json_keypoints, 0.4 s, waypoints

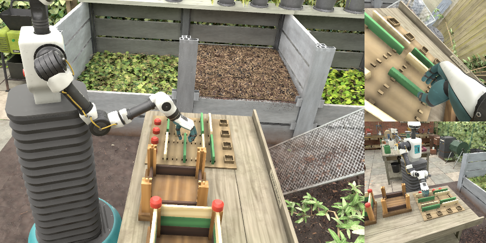R 571 -257 100, 0 0 -100, 97 -22 0, 29, tips 15 25 125, 21 68 126, 4 69 126, -13 69 122, -28 71 109. Base. Camera 73 -1527 1045, 30 79 -53, 95 -32 5
{"arm": {"points": [571.1, -256.4, 220.0, 547.7, -251.2, 99.9, 595.1, -262.0, 100.1], "thumb": [15.0, 25.0, 124.6], "index": [20.7, 68.4, 125.8], "middle": [4.1, 68.8, 125.6], "ring": [-12.7, 69.2, 121.5], "little": [-27.7, 70.8, 109.3]}, "base": [0.0, 0.0, 0.000]}

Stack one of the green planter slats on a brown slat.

{"arm": {"points": [575.7, -244.6, 202.7, 553.1, -240.5, 82.5, 601.0, -249.1, 83.0], "thumb": [15.0, 25.1, 124.6], "index": [20.9, 69.2, 125.7], "middle": [4.2, 68.8, 125.6], "ring": [-12.7, 69.4, 121.6], "little": [-27.6, 71.0, 109.3]}, "base": [0.0, -0.1, 0.000]}
